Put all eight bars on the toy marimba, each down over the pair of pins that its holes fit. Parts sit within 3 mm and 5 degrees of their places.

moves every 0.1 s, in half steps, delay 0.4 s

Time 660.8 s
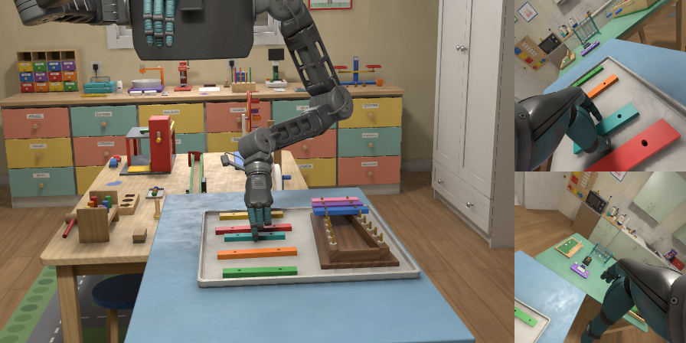C514 R457514574500600500506500400096t515488623i521606624m504606625r487607622e377494637 L494634634500600500495500600020t515478624i515428625m506457574r490460566e552571729

Lt500496500i500503500
Lt500497500i500503500
L500498500t500496500i500503500
L502484499t500496500i499503500
L507466500t500499500i499500500
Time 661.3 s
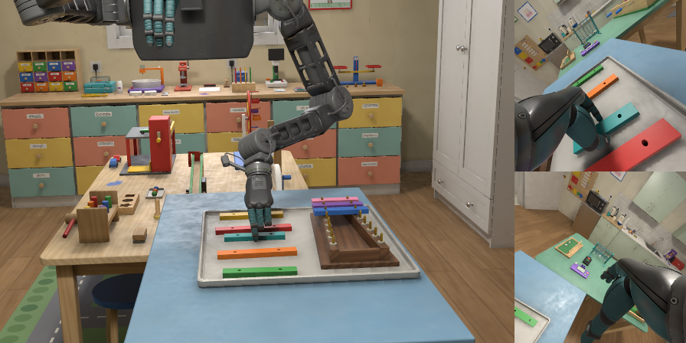C514 R457514574500600500506500400096t515488623i521606624m504606625r487607622e377494637 L495634634500600500495500600015t515474624i515431625m506457574r490460566e552571729

L523446500t500496499i500505499m500500499r500500499
L538434501t501492498i502509498m500500497r500500497
L561432501t501490497i502511497
L581438501500498500500m500500497r500500497e573452510
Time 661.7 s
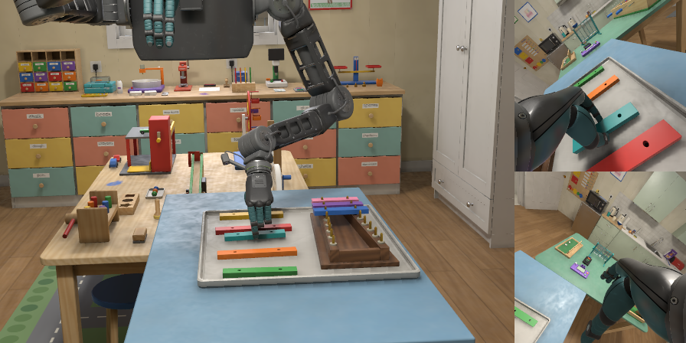C514 R457514574500600500506500400096t515488623i521606624m504606625r487607622e377495637 L495632634500600500495500600012t515471625i515433625m506457574r490460566e552571729

L597450501t501489497i501511497m500500497r500500497e580442512
L602462502m500500497e578436516
L602472502m500500497r500500497e572430518
L604482501e567424519
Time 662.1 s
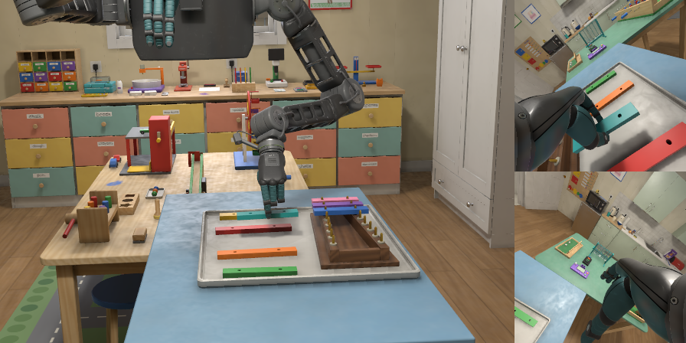C514 R457514574500600500506500400096t515488623i521606624m504606625r487607622e377495637 L505618634500600500495500600010t515470624i516434625m506457572r490460563e560567730

L607494501m500500497r500499497e561422517
L604506501500498500500e551426514
L581518501m500500497r500499498
L557528499
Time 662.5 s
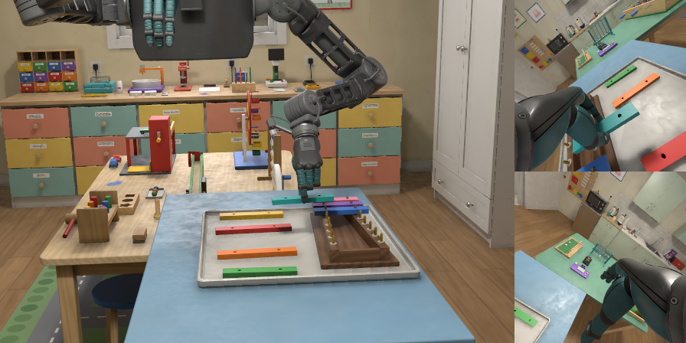C514 R457514574500600500506500400096t515488623i521606624m504606625r487607622e377495637 L527611635500600500494500600010t515471624i515434625m506457568r490460560e576553733

L528524501
L511514501m500499499r500499499
L503506500
L500504500
